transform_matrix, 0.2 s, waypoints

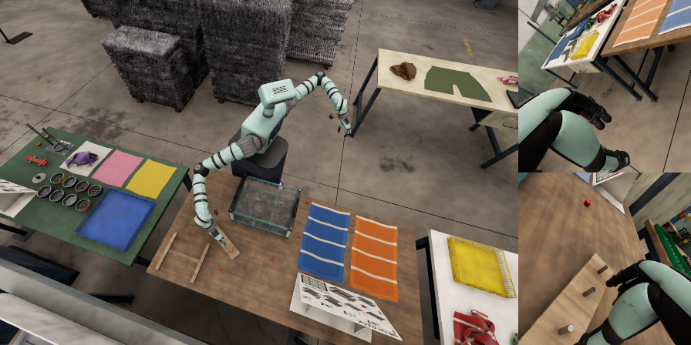R 124 -693 859, 0 1 -100, 95 -32 0, 57, tips 13 -7 104, 13 87 105, 5 37 62. L 473 292 1051, 0 0 -100, -96 28 0, 40, tips 13 -13 105, 18 -66 105, 4 -65 105. Base. Camera 462 -874 2125, -25 47 -85, 86 51 2
right matrix: 0.322 0.947 0.003 0.124 0.947 -0.322 0.011 -0.693 0.011 0.000 -1.000 0.859; gripper: 0.057; thumb: 0.013 -0.007 0.104; index: 0.013 0.087 0.105; middle: 0.005 0.037 0.062
left matrix: -0.279 -0.960 -0.002 0.473 -0.960 0.279 -0.001 0.292 0.002 0.001 -1.000 1.051; gripper: 0.040; thumb: 0.013 -0.013 0.105; index: 0.018 -0.066 0.105; middle: 0.004 -0.065 0.105
base: 0.000 0.000 0.000

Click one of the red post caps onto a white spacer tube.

right matrix: 0.316 0.949 -0.003 0.144 0.949 -0.316 0.003 -0.711 0.002 -0.004 -1.000 0.859; gripper: 0.058; thumb: 0.013 -0.010 0.104
left matrix: -0.279 -0.960 -0.002 0.473 -0.960 0.279 -0.001 0.292 0.002 0.002 -1.000 1.051; thumb: 0.013 -0.012 0.105
